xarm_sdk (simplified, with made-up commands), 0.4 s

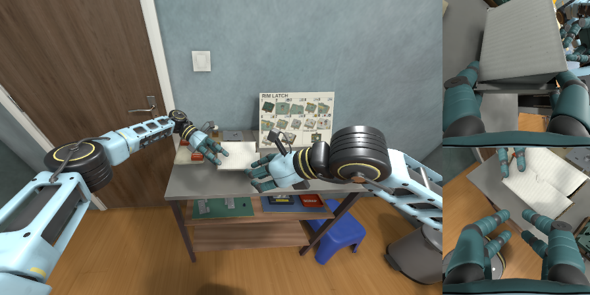R 428 -47 126, 41 57 -71, 81 -59 0, 16, tips 19 -16 131, 19 16 131, -19 16 131, -19 -16 132. L 532 62 73, -39 -82 -43, -64 -10 76, 100, tips 18 58 133, 19 -58 133, -19 -59 132, -19 60 133. Base. Camera 140 11 429, 79 10 -61, 13 -99 0
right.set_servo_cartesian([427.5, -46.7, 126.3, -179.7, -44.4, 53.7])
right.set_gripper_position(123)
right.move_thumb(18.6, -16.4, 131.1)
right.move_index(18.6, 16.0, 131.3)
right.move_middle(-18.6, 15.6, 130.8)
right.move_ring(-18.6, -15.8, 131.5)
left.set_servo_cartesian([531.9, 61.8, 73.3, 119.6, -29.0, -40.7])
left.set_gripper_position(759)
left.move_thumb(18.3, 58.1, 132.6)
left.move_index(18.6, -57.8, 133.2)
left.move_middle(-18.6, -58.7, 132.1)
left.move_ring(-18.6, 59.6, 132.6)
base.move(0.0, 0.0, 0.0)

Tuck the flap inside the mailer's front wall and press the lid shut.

right.set_servo_cartesian([427.4, -46.6, 126.2, -179.7, -44.4, 53.7])
right.move_thumb(18.7, -16.2, 131.4)
right.move_index(18.6, 15.8, 131.4)
right.move_middle(-18.6, 15.9, 130.9)
right.move_ring(-18.6, -15.7, 131.5)
left.set_servo_cartesian([522.3, 60.7, 65.9, 133.0, -37.7, -48.1])
left.set_gripper_position(648)
left.move_thumb(18.7, 51.4, 134.8)
left.move_index(18.6, -44.4, 135.7)
left.move_middle(-18.6, -41.3, 135.1)
left.move_ring(-18.6, 43.3, 136.3)
